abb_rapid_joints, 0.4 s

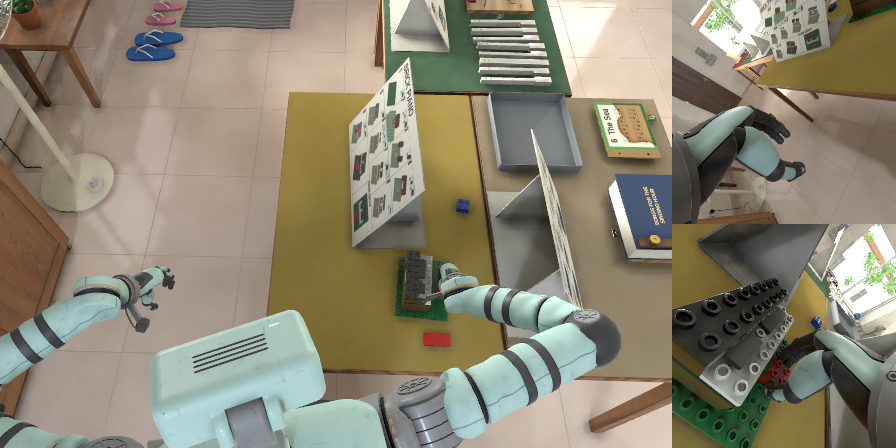R joints 36 96 -68 119 36 -49 108, 407 -436 807, 0 0 -100, 94 -33 0, 34, tips 12 17 104, 18 63 105, 4 63 105. L joints 55 79 -47 128 86 -66 50, 447 201 959, 0 0 -100, -82 57 0, 39, tips 12 -13 104, 18 -65 105, 3 -65 105. Torso joints 236. Base. Camera -76 -69 2014, 50 -10 -86, -20 -98 0
T_ROB_R: MoveAbsJ [35.9,95.7,-67.7,119.2,36.4,-49.1,108.0], vmax, fine, tool0;
T_ROB_R: g_MoveTo 34.1;
T_ROB_R: Set_thumb [12.5,16.7,104.3];
T_ROB_R: Set_index [18.2,63.3,105.3];
T_ROB_R: Set_middle [3.6,63.4,105.1];
T_ROB_L: MoveAbsJ [55.2,79.0,-47.4,128.4,85.8,-66.5,49.9], vmax, fine, tool0;
T_ROB_L: g_MoveTo 38.7;
T_ROB_L: Set_thumb [12.4,-13.5,104.1];
T_ROB_L: Set_index [17.8,-64.6,105.0];
T_ROB_L: Set_middle [3.2,-64.9,105.1];
Set_torso [236.4];
Set_base [0.0,0.0,0.0];

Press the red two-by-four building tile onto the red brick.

T_ROB_R: MoveAbsJ [37.5,98.8,-66.9,121.4,40.4,-49.2,106.0], vmax, fine, tool0;
T_ROB_R: g_MoveTo 39.8;
T_ROB_R: Set_thumb [12.4,13.2,104.3];
T_ROB_R: Set_index [18.2,65.3,105.3];
T_ROB_R: Set_middle [3.6,66.3,105.0];
T_ROB_L: MoveAbsJ [55.1,79.0,-47.4,128.4,85.8,-66.5,49.9], vmax, fine, tool0;
T_ROB_L: g_MoveTo 39.2;
T_ROB_L: Set_thumb [12.6,-13.2,104.1];
T_ROB_L: Set_index [17.8,-65.1,105.0];
T_ROB_L: Set_middle [3.2,-65.7,105.4];
Set_base [-0.1,-0.1,0.0];
